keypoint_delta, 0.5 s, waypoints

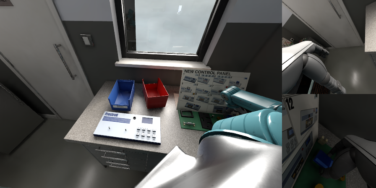R 589 535 367, 0 100 0, 94 0 -34, 23, tips 15 20 124, 15 72 125, 7 43 72. L -485 215 30, 0 100 0, 60 0 -80, 96, tips 15 12 123, 21 -106 124, 4 -106 125. Base. Head -37 41. Camera 566, 0 66 75, 100 0 0

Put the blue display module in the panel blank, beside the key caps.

R457447498504499485478501514t501515497i502486497m500500495 L500500500
